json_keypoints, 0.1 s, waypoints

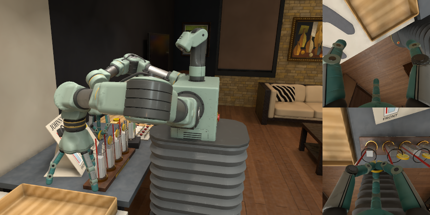R 457 26 248, -1 0 -100, -49 -87 0, 4, tips 0 -10 145, 7 1 145, -12 6 147. L 320 440 271, 0 0 -100, 0 -100 0, 142, tips 0 82 147, 71 -41 147, -71 -41 147. Base. Camera -65 1047 670, 21 -94 -26, -97 -22 1
{"right": {"points": [457.7, 26.0, 368.5, 462.9, 36.6, 248.5, 451.3, 15.9, 248.5], "thumb": [0.0, -9.8, 144.9], "index": [6.6, 1.2, 145.4], "middle": [-11.5, 6.2, 146.9]}, "left": {"points": [320.1, 440.2, 391.4, 319.8, 358.9, 271.6, 319.8, 521.0, 271.2], "thumb": [0.0, 82.0, 146.6], "index": [71.1, -41.0, 146.5], "middle": [-71.1, -41.0, 146.5]}, "base": [0.0, 0.0, 0.000]}

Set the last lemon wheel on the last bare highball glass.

{"right": {"points": [457.2, 27.9, 346.5, 461.7, 36.8, 226.5, 451.7, 19.5, 226.5], "thumb": [0.0, -4.8, 142.5], "index": [-3.0, -1.7, 139.8], "middle": [1.6, -0.3, 140.3]}, "left": {"points": [320.0, 439.9, 391.5, 319.9, 358.7, 271.6, 319.8, 520.8, 271.4]}, "base": [-0.2, 0.7, 0.000]}
